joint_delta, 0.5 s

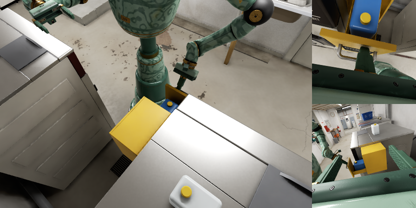R joints 14 25 -7 108 -99 87 -86, 400 -106 1330, 9 99 -7, 100 -9 -1, 110. L joints -17 71 -64 118 -25 -56 -55, 180 347 999, 60 1 -80, 0 -100 0, 0. Torso joints 628. Camera 680 640 1774, -39 -36 -85, -61 79 -5

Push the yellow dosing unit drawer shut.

R501500500499500500500500 L640468515451672569334500
